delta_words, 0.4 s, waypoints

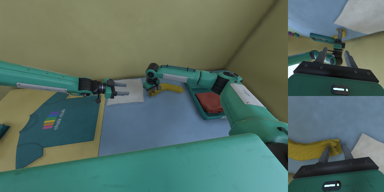R 52 570 474, 0 100 1, -81 0 -58, 44. L -110 432 387, 85 44 31, -34 -1 94, 59. Base. Head -8 52. Camera 586, 0 79 61, 100 0 0

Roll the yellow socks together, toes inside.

R down 3 tipaway 0 close 1 L right 0
